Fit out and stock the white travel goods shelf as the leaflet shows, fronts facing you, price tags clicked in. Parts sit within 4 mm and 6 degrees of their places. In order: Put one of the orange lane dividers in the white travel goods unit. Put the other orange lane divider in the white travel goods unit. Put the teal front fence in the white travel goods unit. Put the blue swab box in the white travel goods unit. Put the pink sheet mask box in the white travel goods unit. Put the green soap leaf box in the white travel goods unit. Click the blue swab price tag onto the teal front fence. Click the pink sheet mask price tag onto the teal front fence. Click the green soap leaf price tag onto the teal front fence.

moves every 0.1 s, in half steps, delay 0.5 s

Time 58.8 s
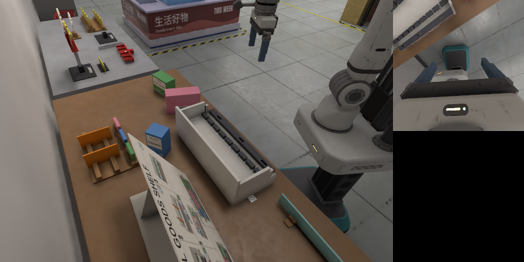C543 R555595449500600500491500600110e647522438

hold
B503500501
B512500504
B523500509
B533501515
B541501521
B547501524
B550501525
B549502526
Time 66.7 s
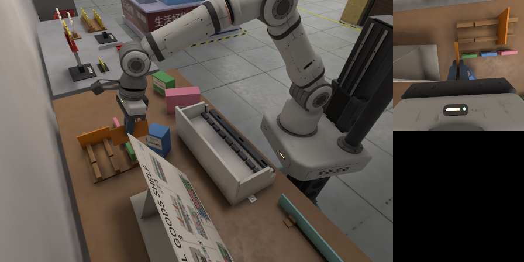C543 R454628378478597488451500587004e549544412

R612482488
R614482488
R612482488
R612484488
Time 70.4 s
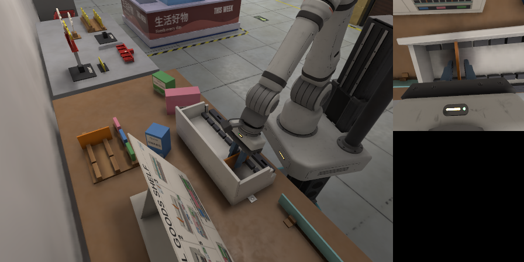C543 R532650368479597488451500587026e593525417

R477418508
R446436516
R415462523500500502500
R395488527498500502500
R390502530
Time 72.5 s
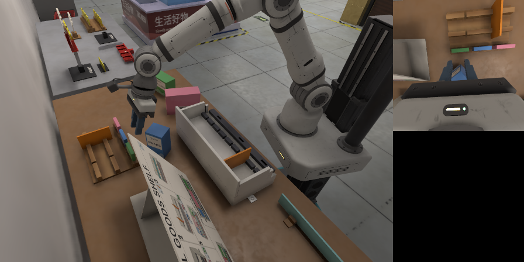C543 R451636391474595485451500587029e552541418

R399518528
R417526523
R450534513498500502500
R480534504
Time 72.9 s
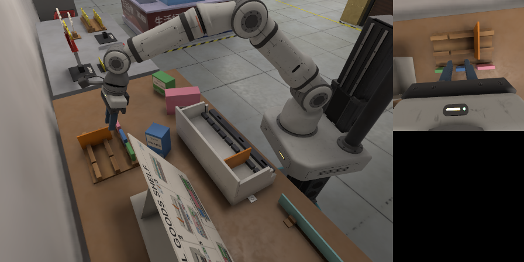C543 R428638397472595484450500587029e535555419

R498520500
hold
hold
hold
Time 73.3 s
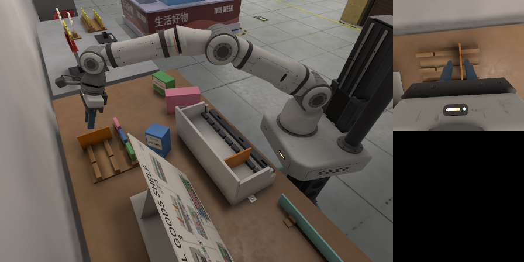C543 R409642403471594484450500587029e520576421

hold
hold
R502518498
R502538498
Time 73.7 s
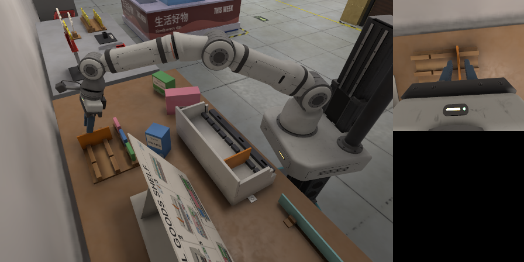C543 R408646403471594483450500587029e517581422

R500550500500502500500
R500548500
R502540500
R502532500
R500518502
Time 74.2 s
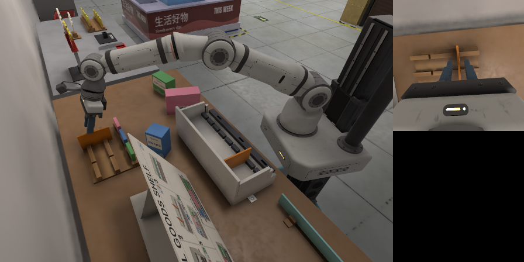C543 R408649403470594483451500587029e517581422

hold
hold
R500498500500500500471
hold
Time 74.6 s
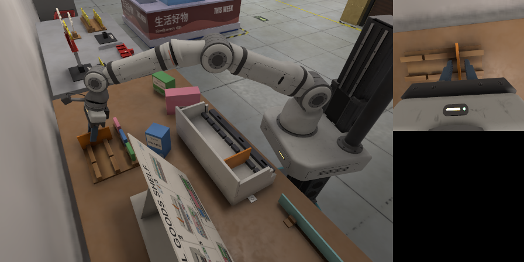C543 R408658403470594483451500587029e516583421

hold
hold
hold
hold
hold
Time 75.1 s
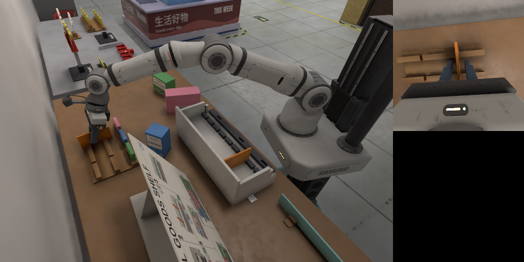C543 R408659403470594483451500587029e516584421

hold
hold
hold
R500474500
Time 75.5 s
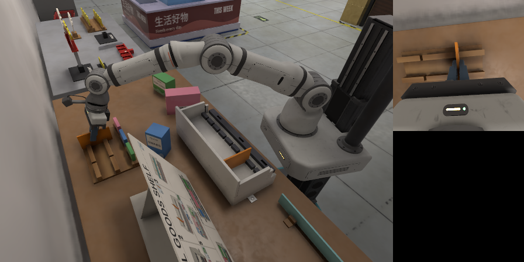C543 R408659403470594483451500587004e516584421

R502446500
R508418499
R518412499
R541418501
R565430503
R589446500
R604462500
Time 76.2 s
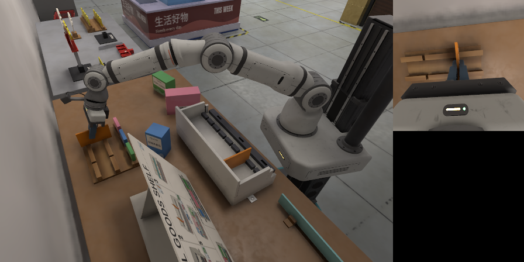C543 R408655403470594483451500587004e517582421

R610474501
R612476502
R612478502
R612476500
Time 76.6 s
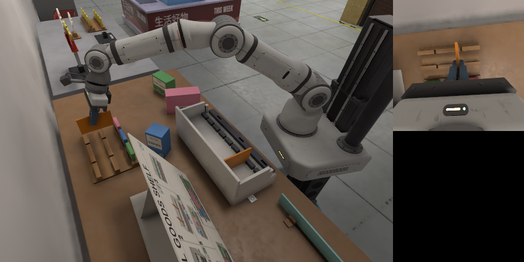C543 R415638403470594483451500587004e525568422

R610476501
R610476501500498498500
R610478501
R610476501
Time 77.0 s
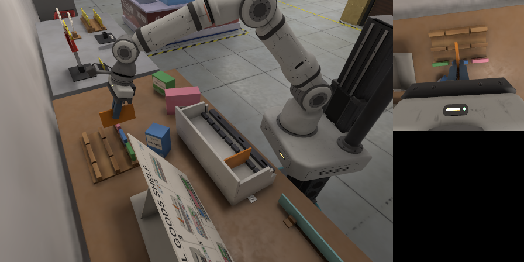C543 R437632403469594483451500587004e543547423

R612476502
R612476502
R610476501
R609478499
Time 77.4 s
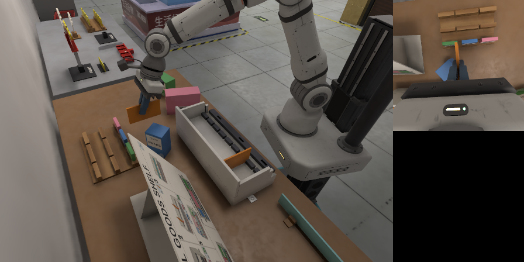C543 R460627403470594483451500587004e562534424

R610488501
R606504501
R584542501
R557576500
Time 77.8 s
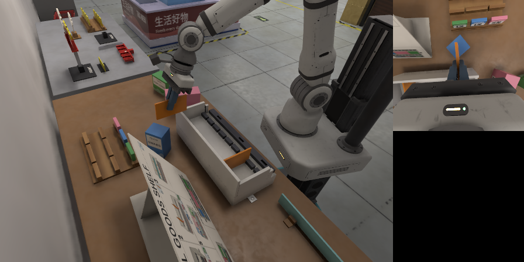C543 R485622403470594483451500587004e588524428

R528592499
R510586500
R502566502
R498546502
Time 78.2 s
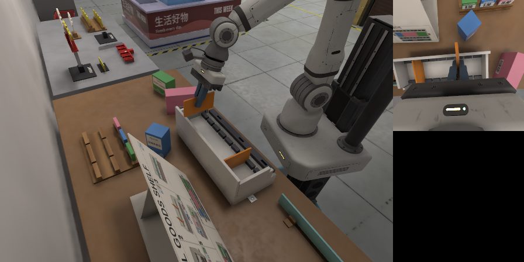C543 R505620403470594483451500587004e604522430

R500522500
hold
hold
hold
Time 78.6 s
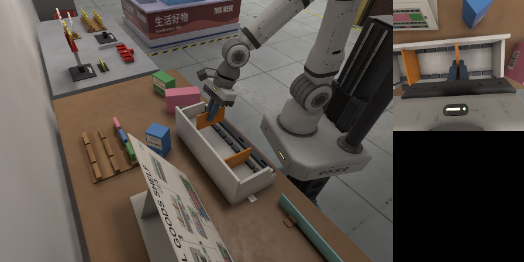C543 R513636403470594483451500587004e601523430

hold
R495508497500500502500
R491518495
R493524497
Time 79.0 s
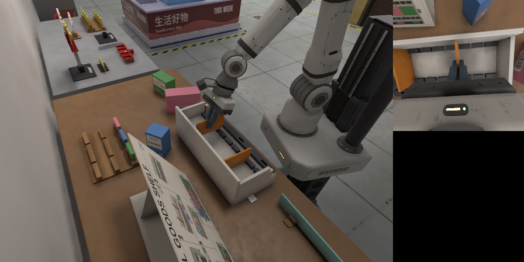C543 R513643403471594483451500587004e596523428

R496522499
R500518500
R500518500
hold
hold
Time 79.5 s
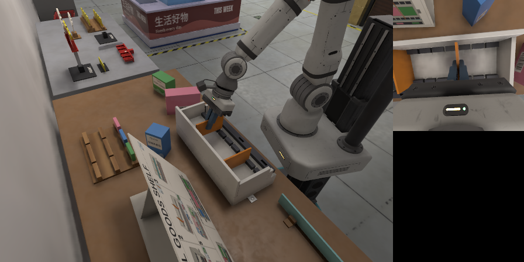C543 R512644403470594483451500587004e594523428

hold
R500504500502500500522
hold
hold
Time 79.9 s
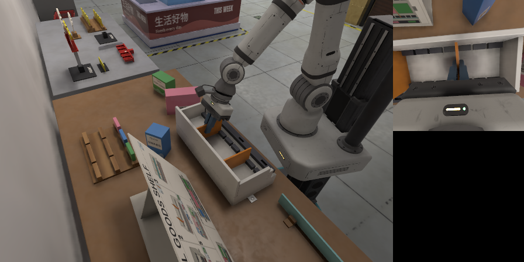C543 R511649402470594483451500587004e590524427

hold
hold
hold
hold
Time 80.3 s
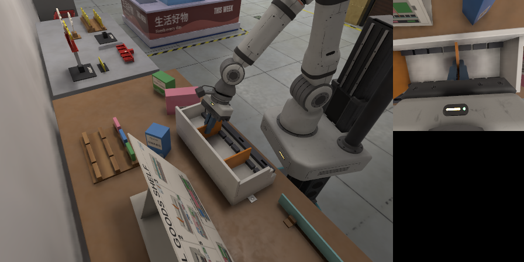C543 R512649402469594483451499587004e590524427

hold
hold
hold
hold
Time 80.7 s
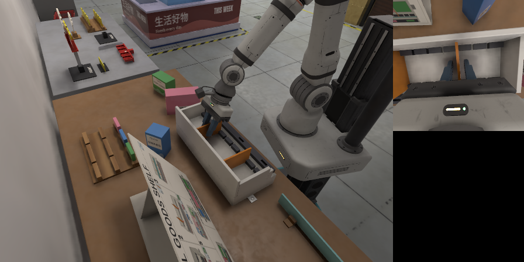C543 R512649402470594484451499587026e589524427

R500472500
R502444500
R509420492500496500500
R519418480500488498500
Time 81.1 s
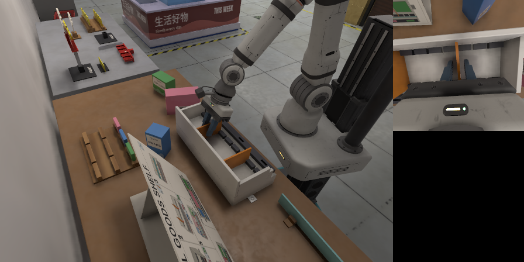C543 R512649402470594484451499587026e589524427

R539436455503474493500
R559462431505462491500
R570488414506454491500
R575504409507450493500
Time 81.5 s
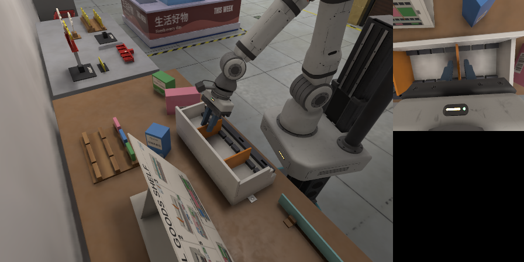C543 R512642402470594484450499587026e594523428

R579510409509450492500
R579512409509450492500
R577512409509448492500
R577512409509448494500
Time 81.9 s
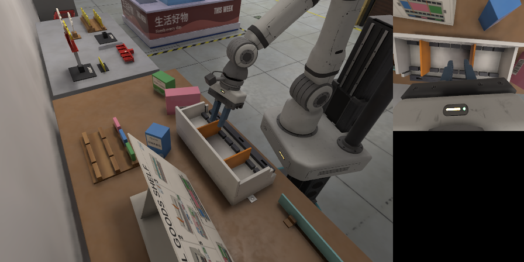C543 R522630390479596480431499572026e607522431

R577510409511448494500
R577510409511450496500
R578512411511450496500
R578512411510448498500
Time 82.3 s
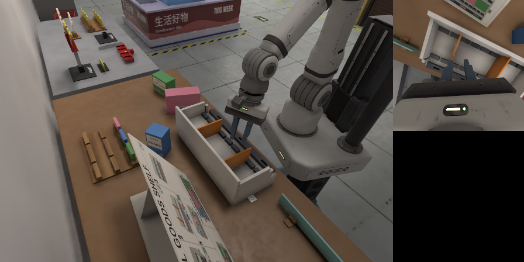C543 R536632373489598481412499548026e606522430

R576512411510448498500
R576512411510450500497
R575512409510450500497
R572516414511450502497
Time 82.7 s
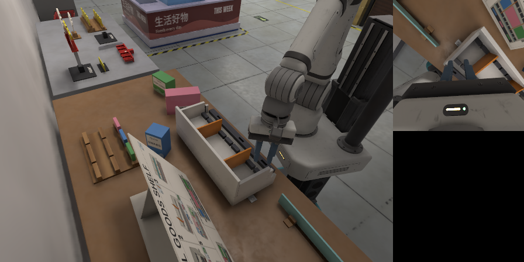C543 R551634355497599487401499514026e602523424

R555540433508460501500
R537562455504474501500
R518562476500488500500
R506548491
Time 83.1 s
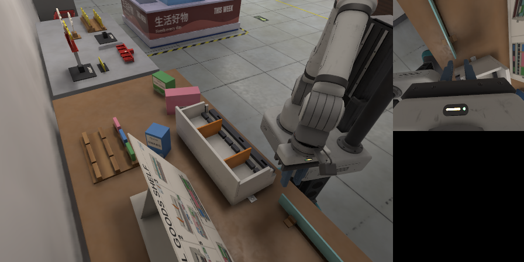C543 R568636335500600496403499474023e599525409

R502526500
R500510502500500500500
hold
hold
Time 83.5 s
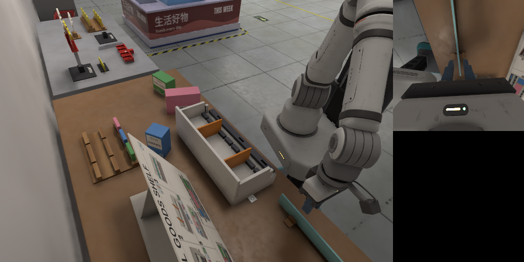C543 R577645325500600501411500455023e598529397

R500518500
R500536500
R500548500
R500546500
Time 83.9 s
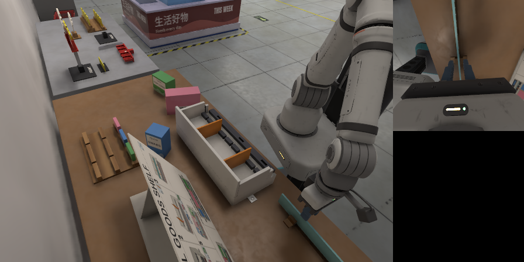C543 R577649324500600500411500455023e597531393

R500540500
R500532500
hold
R500506502
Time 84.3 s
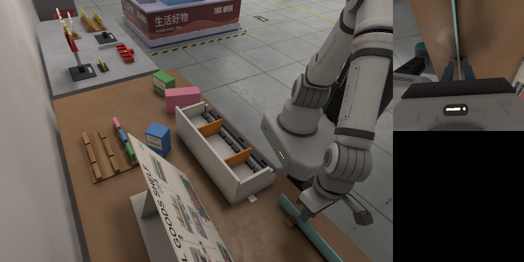C543 R577654324500600500411500455023e597532391

hold
R500500500500500500477
hold
hold
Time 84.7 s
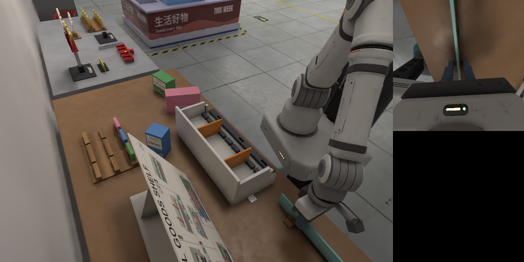C543 R577662324500600500411500455023e595534385

hold
hold
hold
hold
hold
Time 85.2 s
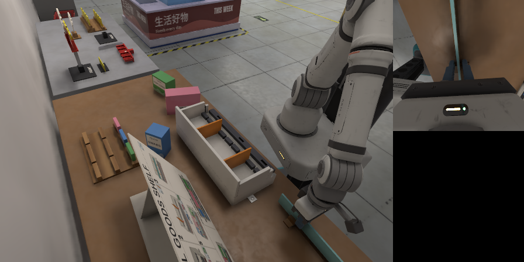C543 R577662325500600500411500455014e595535385

R500472500
R500444500
R500420500
R498412502
R494406509
R488406522
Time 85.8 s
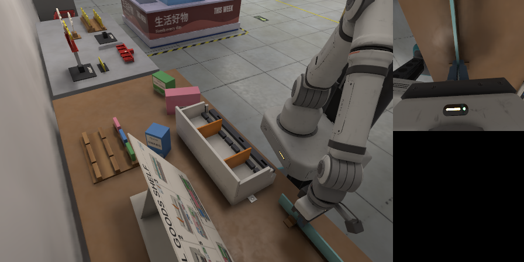C543 R577662325500600500411500455004e595535385

R477416541
R468428559498500498500
R457450579
R451470590500498500500
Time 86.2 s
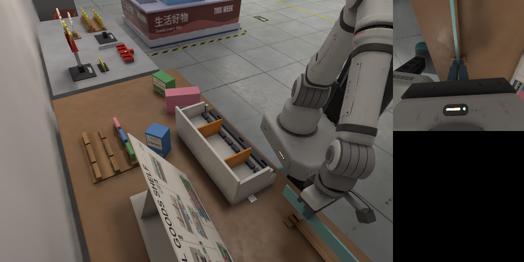C543 R577648324500600500411500455004e598530394

R446488597
R445496599500498500500
R443498602
R443500600
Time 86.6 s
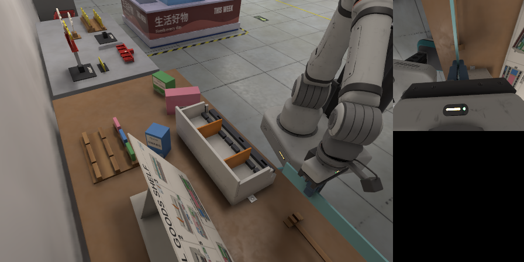C543 R573631332500600499411500455004e600525408

R445500599500498500500
R445500599
R443498602
R443500600
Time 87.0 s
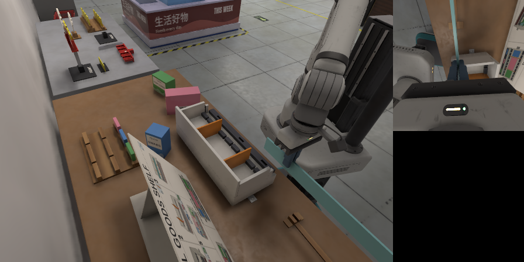C543 R562627351501600499411500454004e603523423

R443500600500498502500
R443500602
R443498602500498500500
R443498602
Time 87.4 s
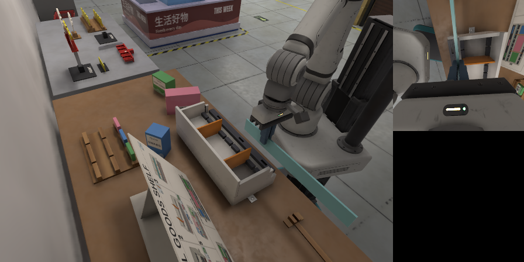C543 R551626372501600498412500452004e608522431

R443500600
R444506597
R455530577502498500500
R469556554
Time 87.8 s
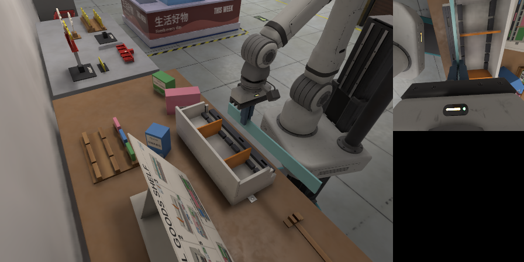C543 R540626393501600497412500452004e611522433

R485560527
R494548509
R498524500
R500508498498500500500
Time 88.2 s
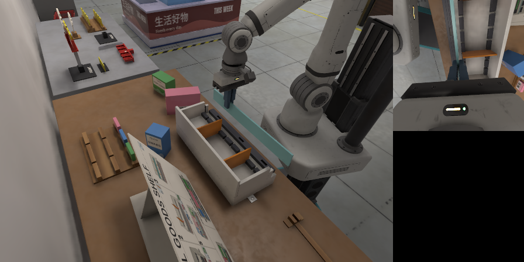C543 R529626413501600497413500451004e608522431

R500500500
hold
hold
R495502497
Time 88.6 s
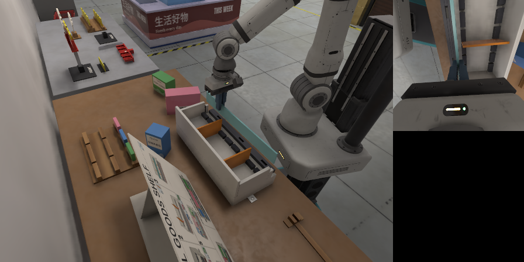C543 R525637420502600498413501450004e599523430

R493504495
R493508493
R495510495
R498512498
